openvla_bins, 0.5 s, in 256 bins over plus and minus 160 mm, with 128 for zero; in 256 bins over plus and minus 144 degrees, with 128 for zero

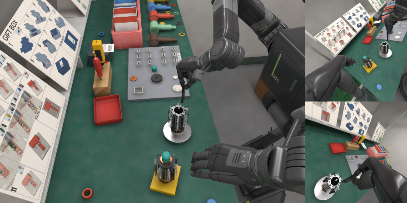R 113 -59 839, -2 62 78, -73 -54 41, 0, tips 15 38 124, 17 51 125, 7 45 62, -10 43 56, -22 42 50. L 162 153 538, 11 54 84, 89 31 -32, 96, tips 15 12 123, 21 -106 124, 4 -106 125, -13 -107 122, -28 -104 102. Base. Camera 840, -3 -67 -74

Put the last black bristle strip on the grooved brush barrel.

129 133 130 128 128 128 0 128 128 128 128 128 128 128 128 128 128 128 128 128 128 128 128 128 128 128 128 128 255 128 128 128 128 128 128 128 128 128 128 128 128 128 128 128 128 128 128
